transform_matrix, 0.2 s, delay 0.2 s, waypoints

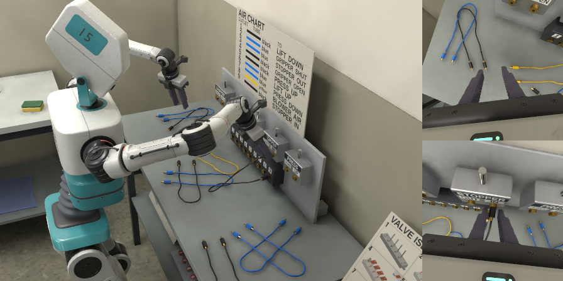R 655 -180 1036, 50 0 -87, 0 -100 0, 25. L 494 318 1040, 28 16 -95, 49 -87 -1, 45. Base. Camera -124 -1472 2010, 34 78 -52, 92 -39 1
right matrix: 0.866 0.001 0.500 0.655 0.003 -1.000 -0.003 -0.180 0.500 0.004 -0.866 1.036; gripper: 0.025
left matrix: 0.829 0.485 0.279 0.494 0.457 -0.874 0.164 0.318 0.323 -0.008 -0.946 1.040; gripper: 0.045
base: 0.000 0.000 0.000

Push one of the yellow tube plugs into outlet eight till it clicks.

right matrix: 0.864 -0.003 0.504 0.628 -0.002 -1.000 -0.002 -0.192 0.504 0.001 -0.864 1.061
left matrix: 0.447 0.874 0.192 0.513 0.799 -0.486 0.353 0.284 0.402 -0.004 -0.916 0.999
base: 0.000 0.000 0.001
